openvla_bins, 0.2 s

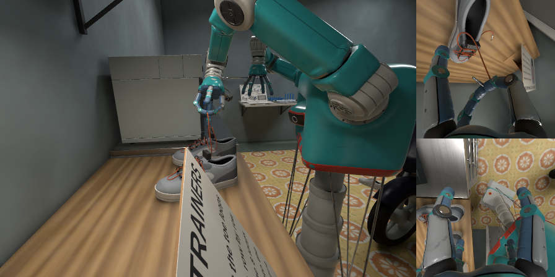R 231 -219 961, 2 96 29, 78 16 -61, 126, tips 0 -73 123, 73 0 123, 0 73 123, -73 0 123. L -1 -74 629, -14 94 -32, 99 13 -5, 0, tips 0 5 111, 80 0 120, 0 -7 112, -81 0 119. Base. Camera 364, -3 -95 -30

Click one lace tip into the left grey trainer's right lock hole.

128 128 128 128 128 128 255 128 128 128 128 128 128 128 128 128 128 128 128 130 131 130 97 164 158 0 128 128 128 127 128 128 128 128 128 130 128 129 128 128 128
